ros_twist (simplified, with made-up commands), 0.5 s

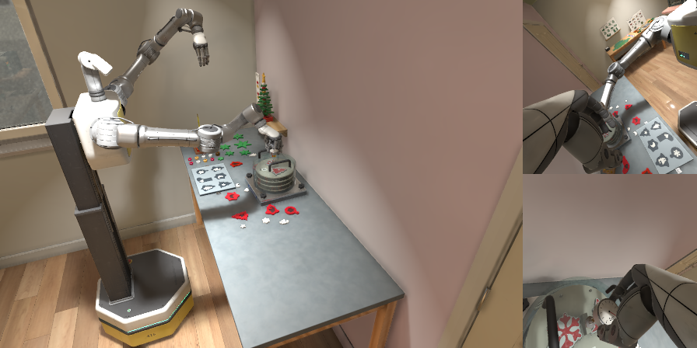R 825 -126 1040, -1 -1 -100, 69 -73 0, 24, tips 14 23 134, 15 78 135, 7 49 68, -12 46 60. L 567 279 1437, 1 0 -100, -4 100 0, 38, tips 14 -24 134, 25 -78 136, 7 -78 136, -11 -78 131. Base. Camera 270 -1566 1845, 27 81 -52, 94 -34 -3

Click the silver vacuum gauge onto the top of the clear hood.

right_twist: {linear: {x: 0.004, y: 0.006, z: -0.004}, angular: {x: 0.00, y: -0.01, z: 0.01}}
right_gripper: {position: 0.009}
right_thumb: {thumb_x: -0.002, thumb_y: 0.000, thumb_z: 0.000}
right_index: {index_x: 0.000, index_y: 0.000, index_z: 0.000}
right_middle: {middle_x: 0.000, middle_y: 0.000, middle_z: 0.000}
right_ring: {ring_x: 0.000, ring_y: 0.000, ring_z: 0.000}
left_twist: {linear: {x: -0.001, y: -0.002, z: 0.001}, angular: {x: 0.00, y: 0.00, z: 0.00}}
left_gripper: {position: 0.038}
left_thumb: {thumb_x: 0.000, thumb_y: 0.000, thumb_z: 0.000}
left_index: {index_x: 0.000, index_y: 0.000, index_z: 0.000}
left_middle: {middle_x: 0.000, middle_y: 0.000, middle_z: 0.000}
left_ring: {ring_x: 0.000, ring_y: 0.000, ring_z: 0.000}
cmd_vel: {linear: {x: 0.000, y: 0.000}, angular: {z: 0.000}}
